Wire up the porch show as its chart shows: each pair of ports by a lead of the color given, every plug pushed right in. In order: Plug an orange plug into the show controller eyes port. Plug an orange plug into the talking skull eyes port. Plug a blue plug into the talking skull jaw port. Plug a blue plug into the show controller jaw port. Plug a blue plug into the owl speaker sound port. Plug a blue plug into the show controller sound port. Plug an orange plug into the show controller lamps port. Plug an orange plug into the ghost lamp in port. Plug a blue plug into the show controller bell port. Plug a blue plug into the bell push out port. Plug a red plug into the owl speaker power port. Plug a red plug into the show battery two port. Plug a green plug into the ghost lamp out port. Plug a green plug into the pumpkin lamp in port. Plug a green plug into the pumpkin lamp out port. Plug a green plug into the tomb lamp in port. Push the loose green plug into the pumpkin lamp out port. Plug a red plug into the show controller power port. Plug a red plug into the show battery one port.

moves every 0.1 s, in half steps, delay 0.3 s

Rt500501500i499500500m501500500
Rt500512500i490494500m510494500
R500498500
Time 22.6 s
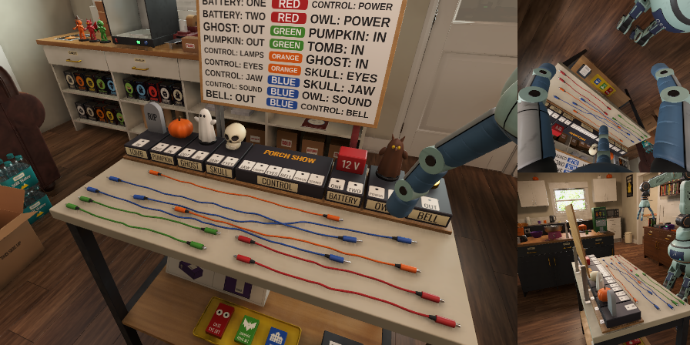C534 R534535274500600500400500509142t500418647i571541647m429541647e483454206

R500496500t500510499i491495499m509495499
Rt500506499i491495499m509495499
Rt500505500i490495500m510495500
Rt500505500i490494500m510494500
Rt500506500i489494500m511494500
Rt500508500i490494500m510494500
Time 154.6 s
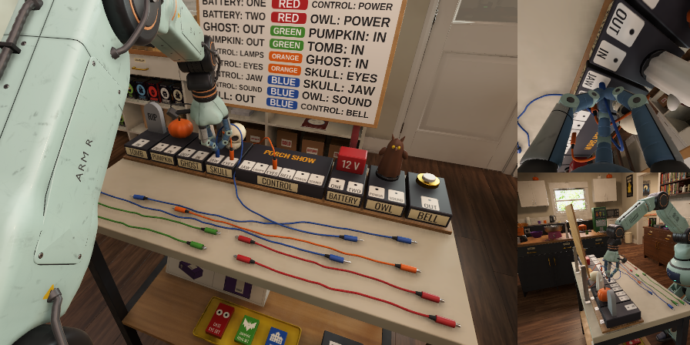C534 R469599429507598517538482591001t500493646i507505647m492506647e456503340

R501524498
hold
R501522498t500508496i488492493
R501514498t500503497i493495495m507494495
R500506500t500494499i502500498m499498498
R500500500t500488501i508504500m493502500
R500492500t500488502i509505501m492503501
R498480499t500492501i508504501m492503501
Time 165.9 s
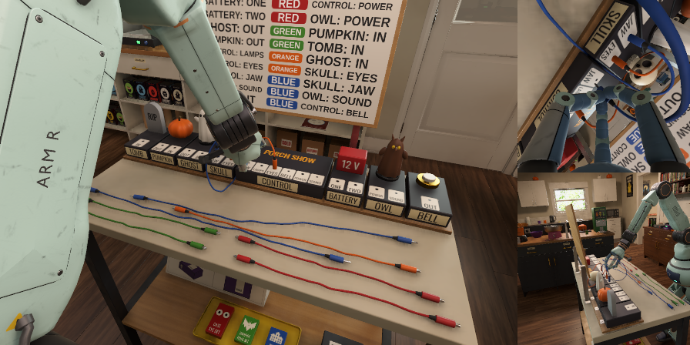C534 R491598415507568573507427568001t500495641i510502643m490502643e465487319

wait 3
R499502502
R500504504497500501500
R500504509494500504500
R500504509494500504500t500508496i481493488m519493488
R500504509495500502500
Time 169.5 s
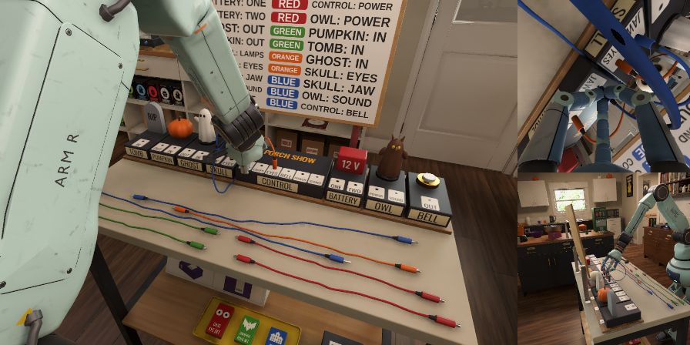C534 R492602419505573569509431572008t500488645i511504645m489505645e467491324

R497488503474514484500i500500499
R498488504472514490500i499498499
R498488505469514497500
R499488506468512503500
R500488504469510510500
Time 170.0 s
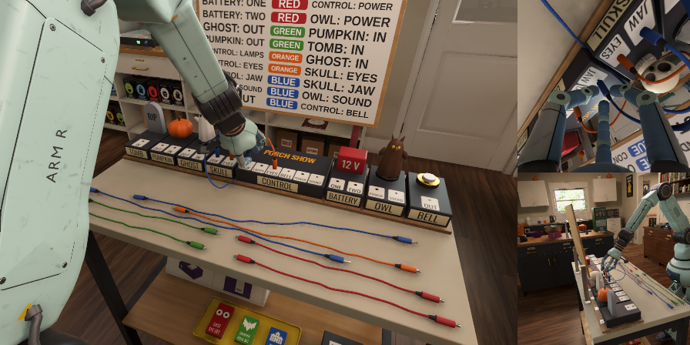C534 R492599419522582554509444582019t500483646i515510647m485509647e462490323

R502490505473508517500
R503492508475506522500
R502494510479502523500
R501496512483500523500
R503498508489500515500
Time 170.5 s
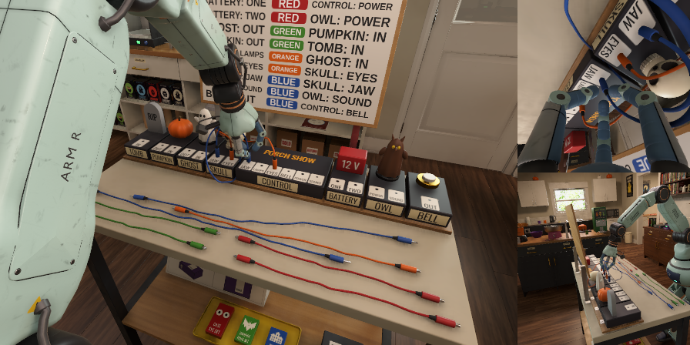C534 R492596420518595527521470593018t500483646i515508646m485509647e462494329

Ri500500501
hold
hold
hold
Ri500500499
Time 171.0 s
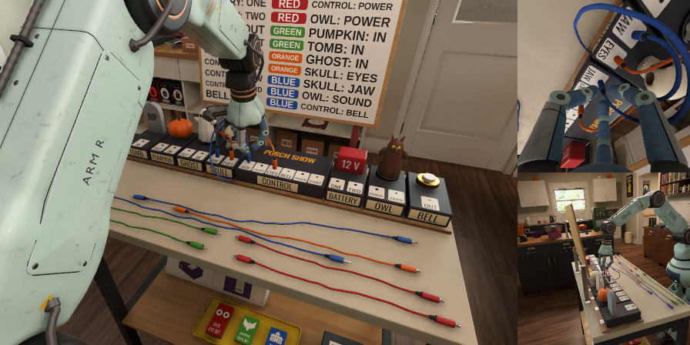C534 R492596421505599516524483595018t500483646i515508647m485509647e466500335

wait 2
R497502501
R497502503t500504500i496498500m505497499
R499502502
R500502500t500504500m505497499
R500502500t500504500i496498500m504498500
R501502498t500504500i496498500m503498500
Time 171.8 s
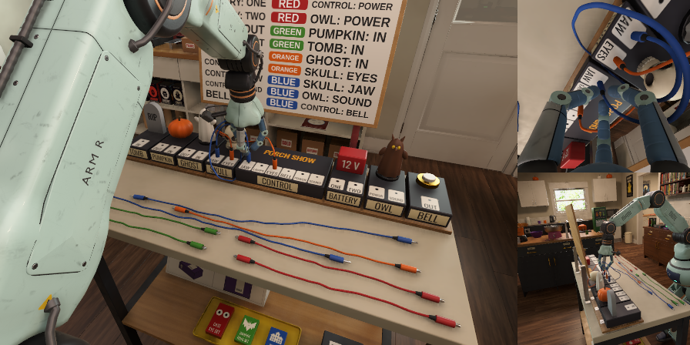C534 R491596422505599516525483595014t500485646i513507646m487508647e466500335

R501504498t500504500i496498500m504498500
R501504498t500501500i496498500m499500500
R499508497i499499500m501499500
R500512496t500504498i495497497m506496497
R502514496t500508496i491495494m511493494
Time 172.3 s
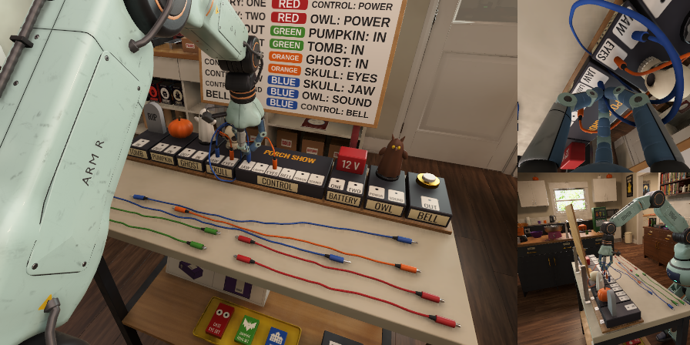C534 R492597422505598517524483595004t500491647i508505647m491506647e466500335

R501514498t500509496i489494493m513492493
R499518497
R499522497m512492493
R499524497
R500526496
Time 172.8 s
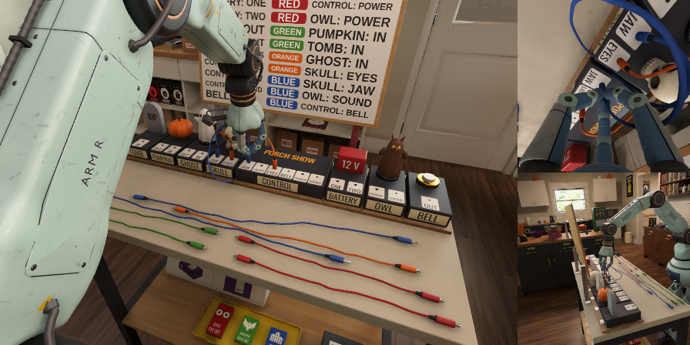C534 R492598421505598517524482595002t500492646i507504646m491506647e466500335

R501522498
hold
hold
R501512498t500504498i491494495m510491494
R500504500t500498500i498498498m503496497
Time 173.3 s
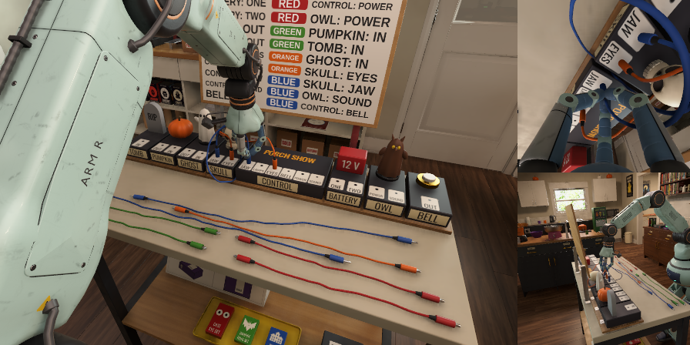C534 R491599420505598517524482595002t500494645i507505646m492508647e466500335

R500500500t500490501i506502500m495500499
R501494498t500489501i509504501m492502500
R498488490t500490501i509505501m492503500
R495484482t500496500
R492480468t500499500i502501500m498501500
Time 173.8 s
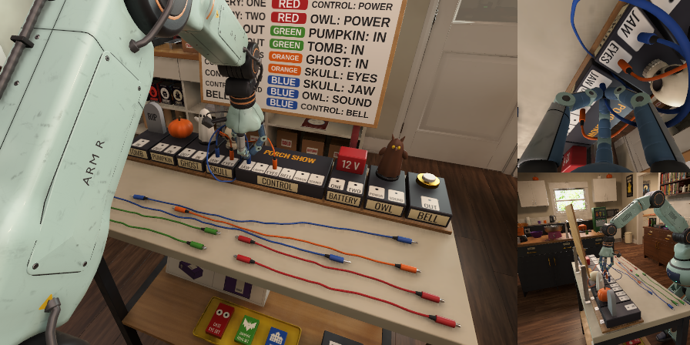C534 R491599420505599517524483595009t500487646i510506646m489507646e466500335

R489476456
R486466443
R488456438
R504448441
R526446446497498501500
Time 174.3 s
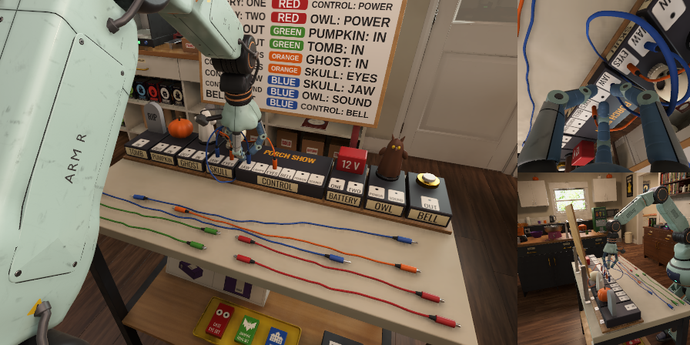C534 R489594412505598517524482595023t500481646i517510647m483510646e464494329

R549454449489486495500
R564466449480474491500
R575486459473466486500
R583502465470460483500
R587510466469458482500
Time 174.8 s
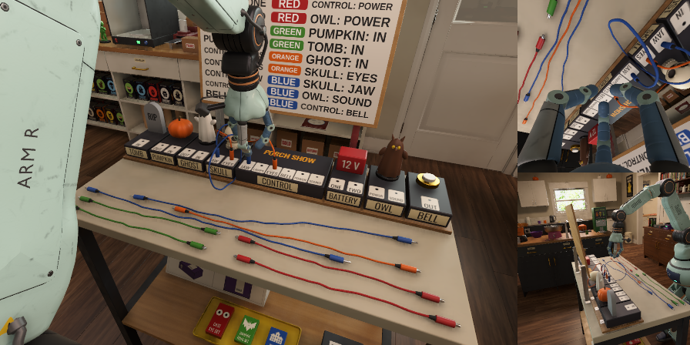C534 R495581396506599513517486598023t500481646i517510647m483510646e462484315

R586514468469460482500
R588514469469460482500
R588514469469458482500
R586514468470458483500
R586516468470460483500
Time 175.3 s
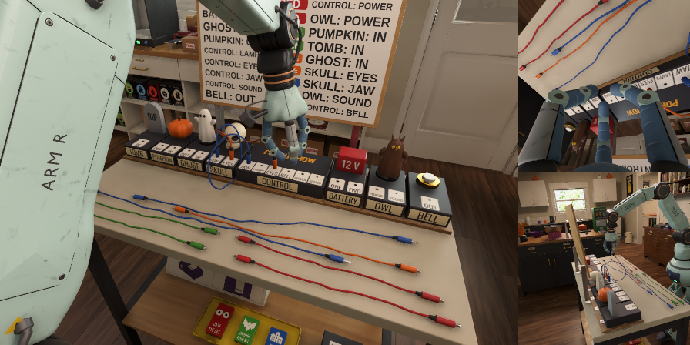C534 R518581385520598490480513597023t500481646i517510647m483510646e468488319

R586514468469460482500
R586514468469458482500
R586516468471458481500
R584520467471458481500
R579532469470458483500
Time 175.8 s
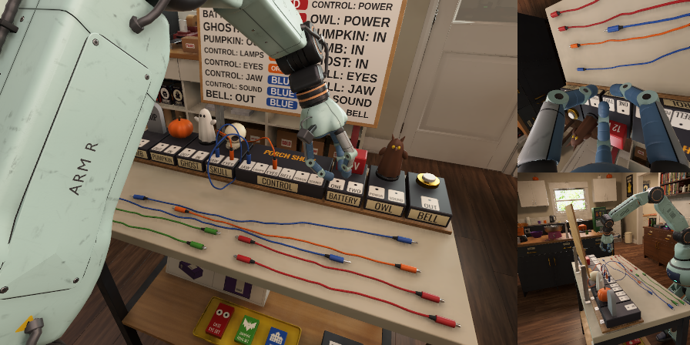C534 R542584375540588475451544575023t500481646i517510647m483510646e474493324

R571546472470458483500
R554566478470460483500
R535578485474464484500
R521574492485478489500
R513564495
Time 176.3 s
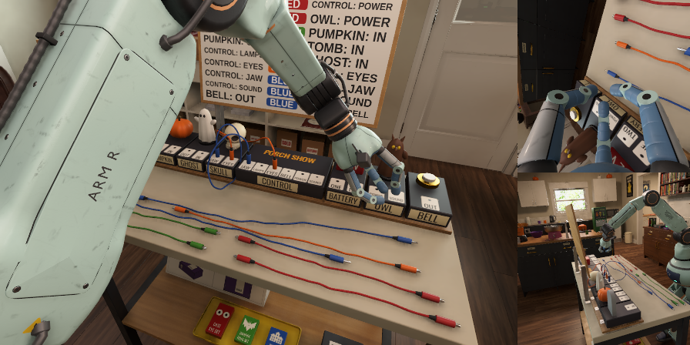C534 R564593366563573473437568537023t500481646i517510647m483510646e480498326

R511552496
R509542495500498500500
R503524497
hold
hold
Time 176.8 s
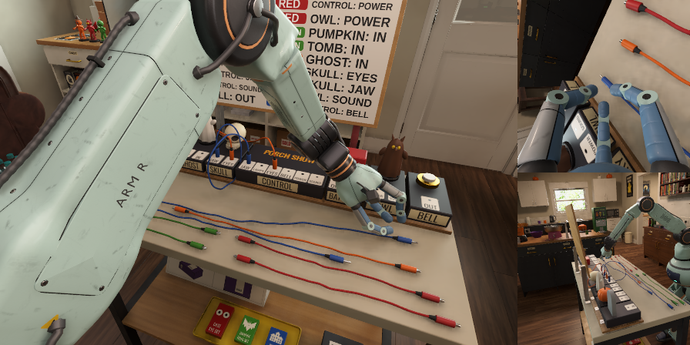C534 R569610364570567475437575522023t500481646i517510647m483510646e486506332

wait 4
R503500499
R507502499
R510504498
R511504496
R511502494500498500500
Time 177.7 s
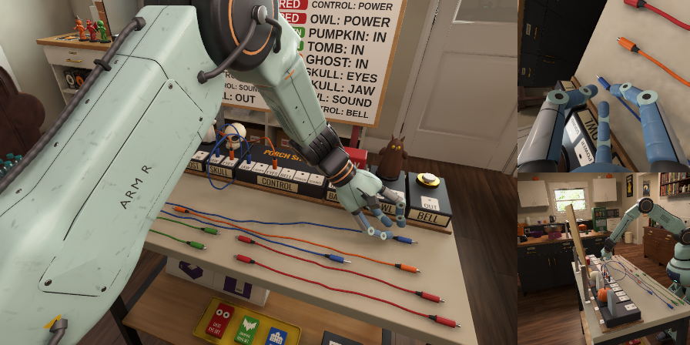C534 R569611364570567475437574522023t500481646i517510647m483510646e487508332

R509502495
R509502495
R511504496
R511504496
R510504498
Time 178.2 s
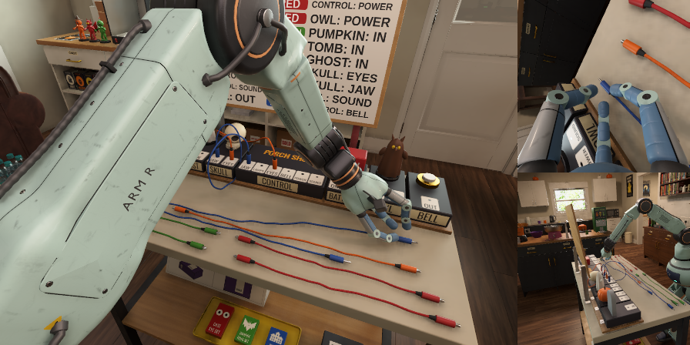C534 R572612363570567476437574521023t500481646i517510647m483510646e488508332

R510504498
R509504495500498500500
R506506496
R505508498
R504510500
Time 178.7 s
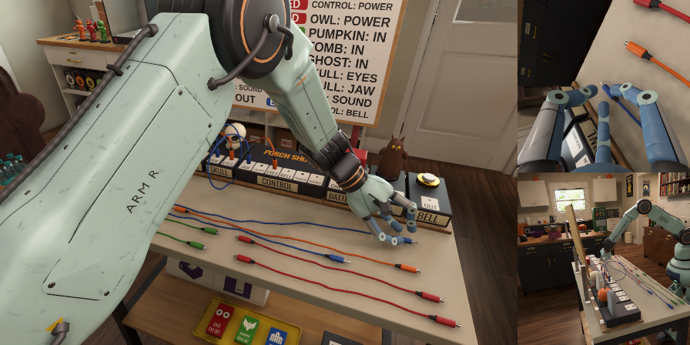C534 R575613362570567476437574521023t500481646i517510647m483510646e490510332

R503512499
R501512498
R500512500
R500512500
R500498500
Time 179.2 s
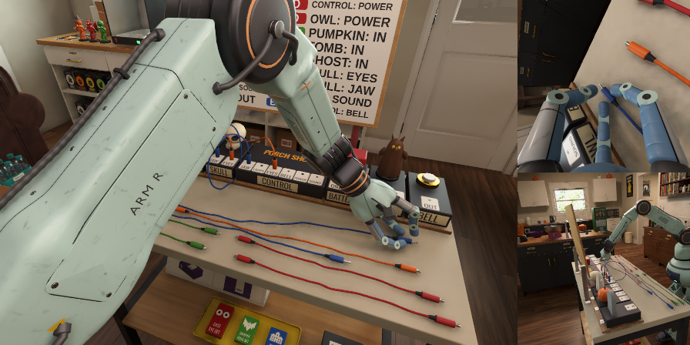C534 R576616361571567476436574521023t500481646i517510647m483510646e491511332

Ri499504501m500503501
hold
Ri500501500
R500502500
hold
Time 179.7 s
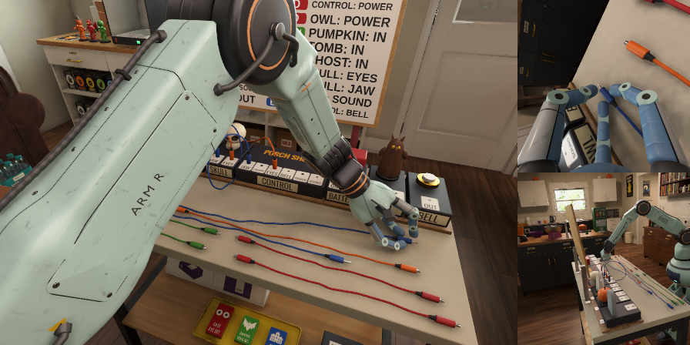C534 R576616361571567476436574521022t500481646i516509646m483509646e491511332

Ri500501500
Rt500505498i494497497m506497497
R500502500t500510496i487493494m513493494
Rt500515493i482490490m518490490
Rt500511495
Rt500504498i488496494m512496494
R500500500t500493504i501504502m499504502
R500504500t500499502i493499498m507500498
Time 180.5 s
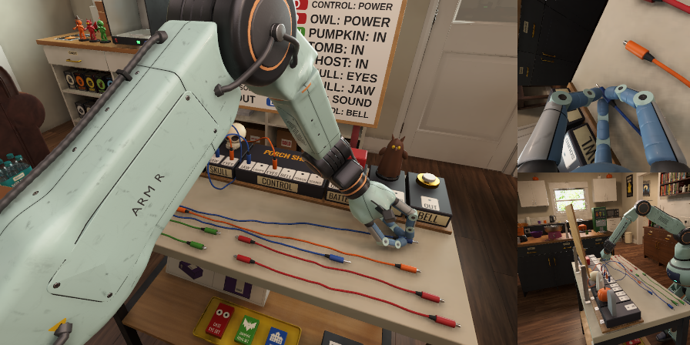C534 R576617361571567476436574520005t500491642i510503643m489504643e491511332

R500506500t500506497i485495492m515495492
R500506500t500512493i481491487m519491487
R500508500t500506496i485495491m515494491
Rt500508495i481494488m519494488
hold
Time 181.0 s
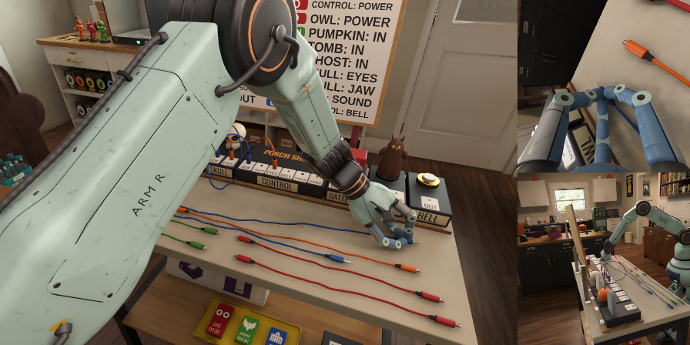C534 R576617361571567476436574520003t500492643i510502644m490503644e491512333

hold
R503488499508504506500
R503470499517510512500
R503460497524518519500
R503460497533524525500
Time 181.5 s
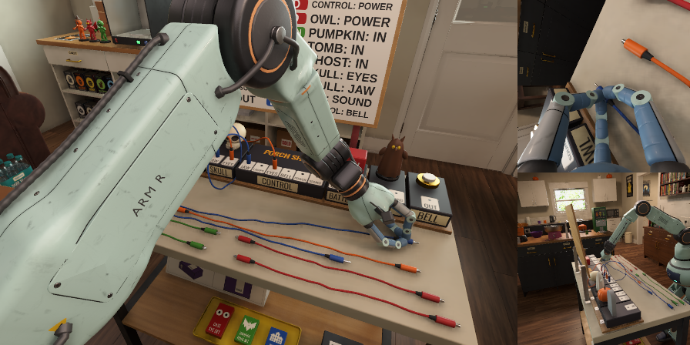C534 R576617361570567477436574521002t500493642i510501643m490501643e492512333

R504460500537526530500
R504460500539524530500
R505460498539524530500
R503462497537524530500
R503464497537524530500
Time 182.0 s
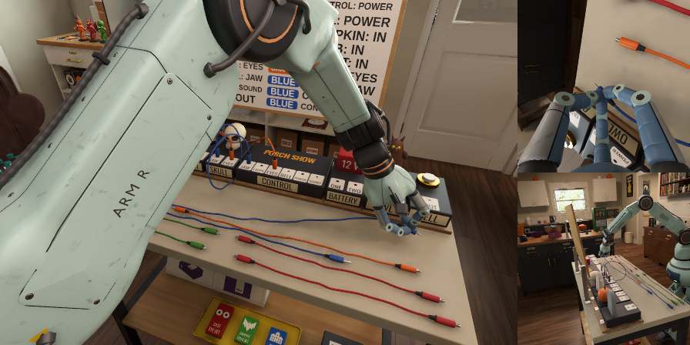C534 R576608361550585487431549553002t500494642i510501643m490502643e492504324

R505462498537526530500
R505462498539526530500
R503464497539524530500
R504464500539524530500
R507468505537524530500
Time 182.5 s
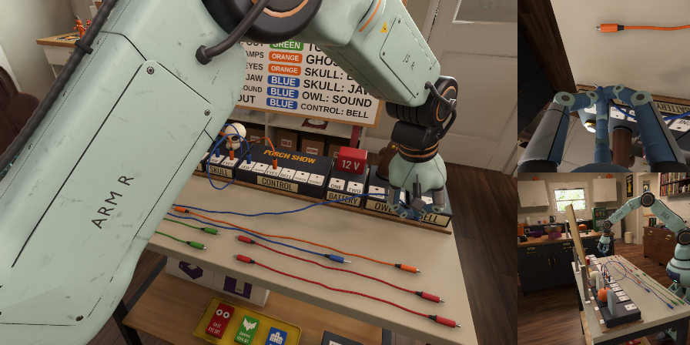C534 R576597361526596511439507579002t500494642i510501643m490502643e494498315

R507482514537524530500
R507496523539524530500
R507508529539524530500
R507514529539524530500
R507520529539524530500i481495488
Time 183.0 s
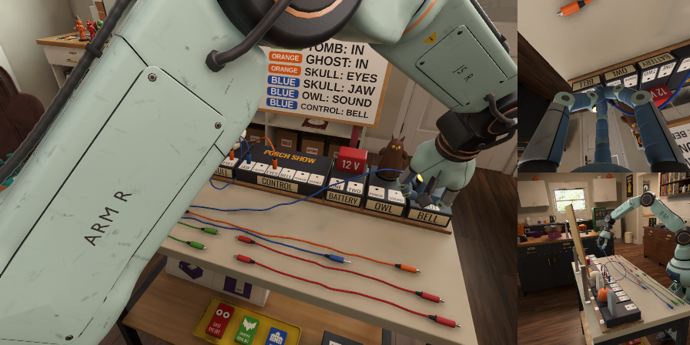C534 R577590364507590542463463585002t500494642i510501643m490502643e499497307

R507524529538524528500
R504526535526516520500
R504528541513508510500
R505526539
R504520530
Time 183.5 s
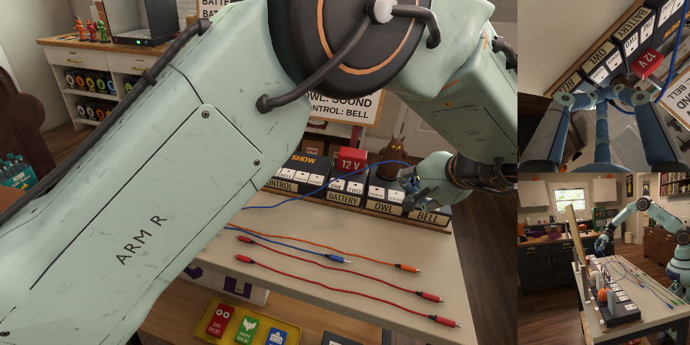C534 R579593374498571571495429571002t500494642i510501643m490502643e508505306

R502510516
hold
hold
hold
R499500502
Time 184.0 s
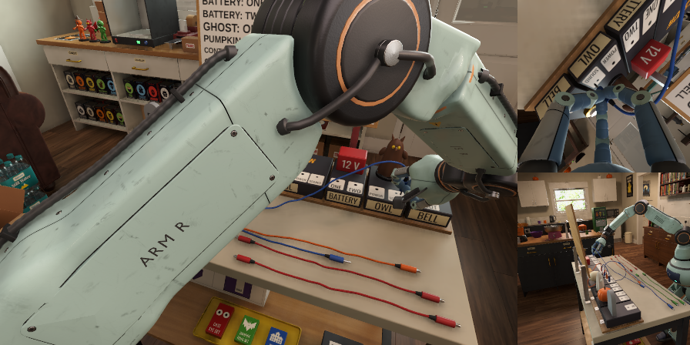C534 R581598381498568573498427568002t500494642i510501643m490502643e512511310

hold
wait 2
R499500502499500502500
R500500504498500504500
R500502509496500505500i480495488
R498504510494500504500
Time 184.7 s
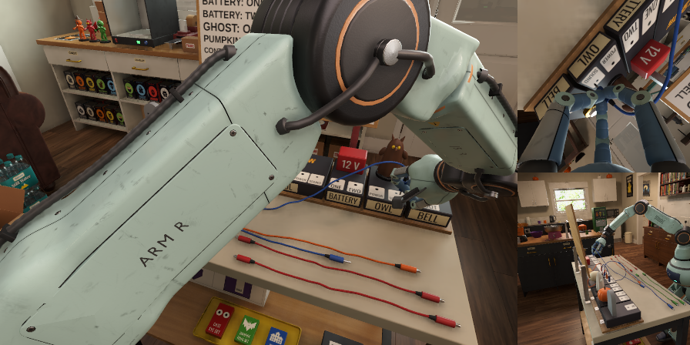C534 R580598382498568573498427568002t500494642i510501643m490502643e512511310

R498502510494500504500
R499502508496500505500
R501504507497500503500
R501504507
R501504507
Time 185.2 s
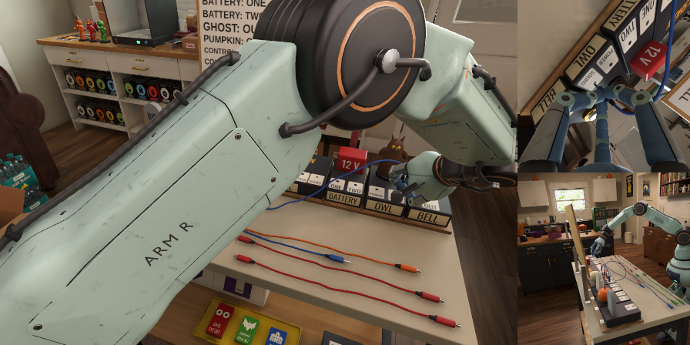C534 R580598384495571570501430571002t500494642i510501643m490502643e512513311

R501506507
R502506505
R502506501
R501506498
R499508497
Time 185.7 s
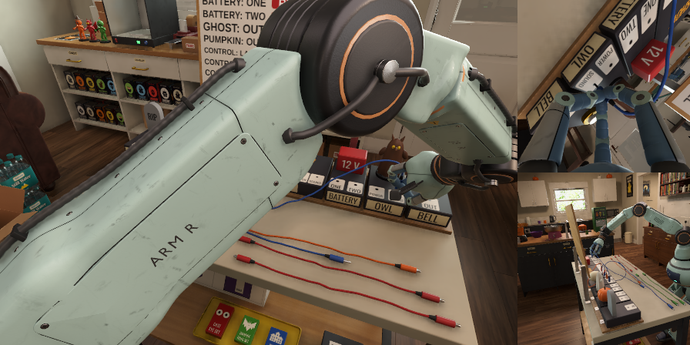C534 R580600386494572569502431572002t500494642i510501643m490502643e513515312

R498510499i480495488
R500510500
R500512500499500502500
R500512500
R500510500
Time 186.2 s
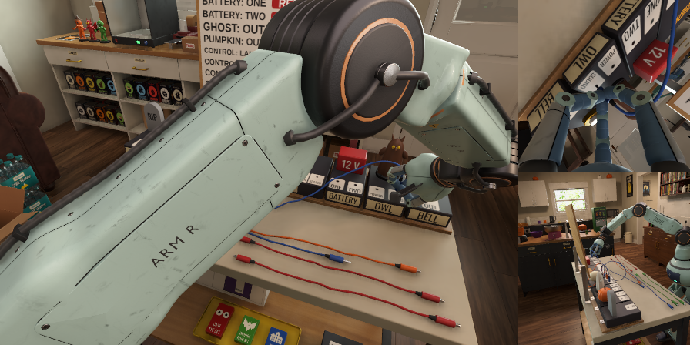C534 R580601385495572569501431572001t500495641i510502644m490503644e513515313

R500500500500500500500
hold
hold
hold
hold
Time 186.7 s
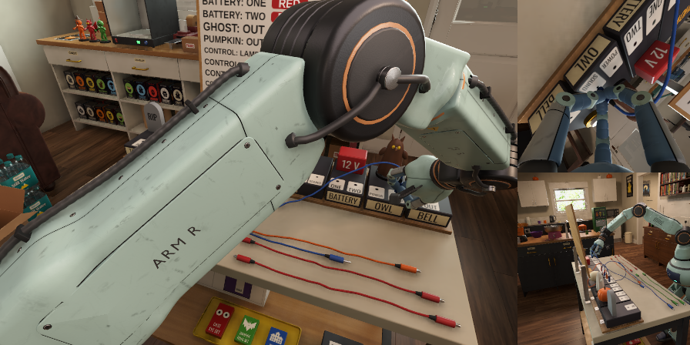C534 R580602385494572569502431572001t500495641i510502644m490503644e514516313

hold
Ri482493489m518493489
Rt500503498i491497495m509497495
Rt500499500i500501500m499500500
Rt500498500i502501500m498501500
R500500500i501501500
hold
R500496500
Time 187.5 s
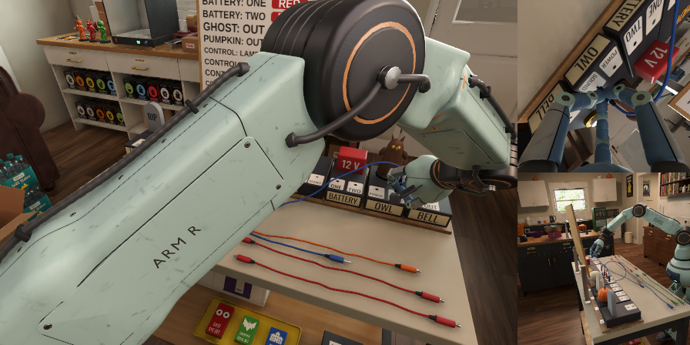C534 R580602385494572569502431572003t500494642i510502644m489503644e514516313

R499492502491502500500
R498488504478504499500
R498486504470504498500m501500500
R500482504467504496500
R499482506467506496500
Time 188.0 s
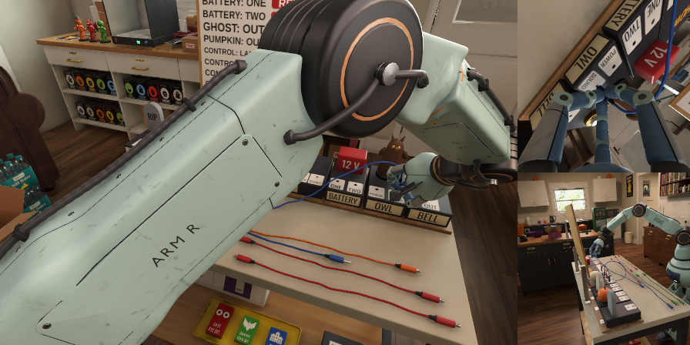C534 R580601385495575566503434575006t500492641i512503644m488503644e513515313

R499484506468506499500t500498501i501501500m500501500
R499486506468506499500t500494503i502503502m498503502
R499488506467506496500t500493504i503504502m497504502
R499490513469504497500t500494503i503504502m497504502
R500492515470504498500t500496502
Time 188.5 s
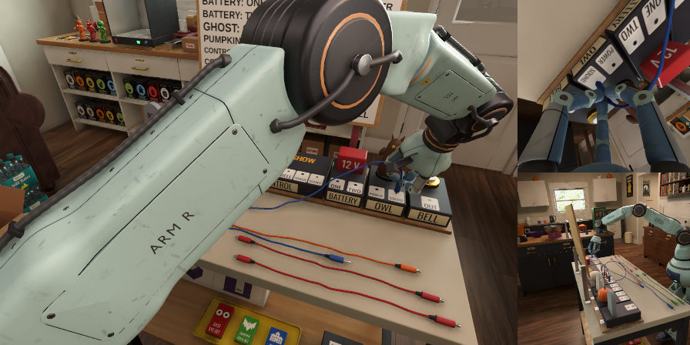C534 R580597386498591541506460591006t500491642i512504644m489504644e510515318

R500496511479504497500t500497501i501502501
Rm499501501
hold
Ri501501500
hold
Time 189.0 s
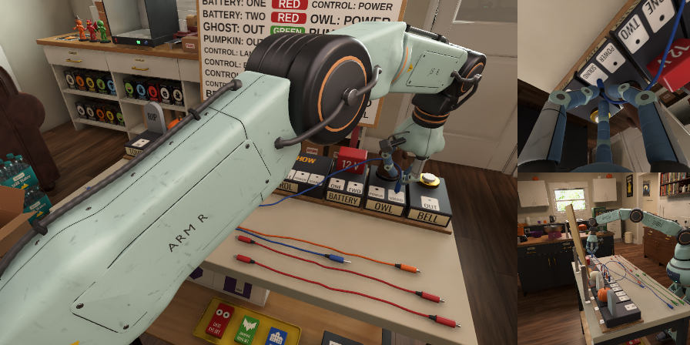C534 R580595388502598517509483598018t500483646i515508646m485508646e510524325

hold
hold
Ri500501501
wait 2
R498502499
R496506498t500504500i495497499m505497500
hold
R498502499t500504501i495497500m505497500
R500502500t500504500i496497500m505497500
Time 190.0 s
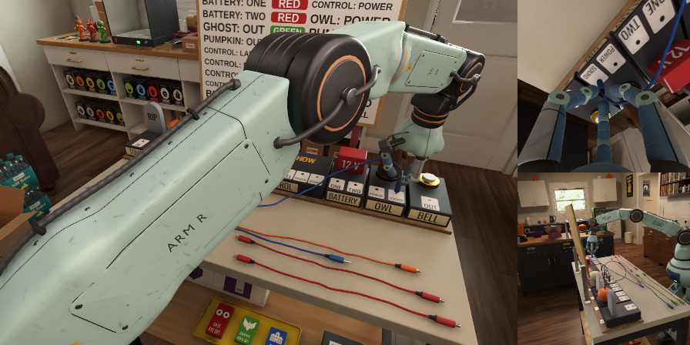C534 R580595388502598518509482598019t500483646i515509647m485509647e510524326

R501502498t500505500i496497500m505497500
R501504498t500505500i495497500m505497500
R501504498t500503500i495497500m501499499
R502508496t500503499i496498498m505497498
R502514496t500507497i491495495m510494495
